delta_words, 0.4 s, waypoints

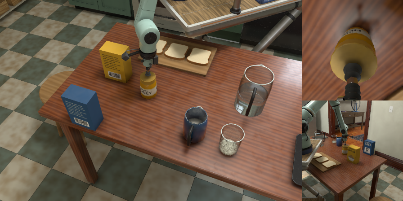R -49 805 856, -5 100 -9, -44 6 90, 0. Camera 924, -3 75 66, 100 4 0

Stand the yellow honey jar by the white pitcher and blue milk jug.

R right 1 down 9 away 1 tipaway 5 tipright 2
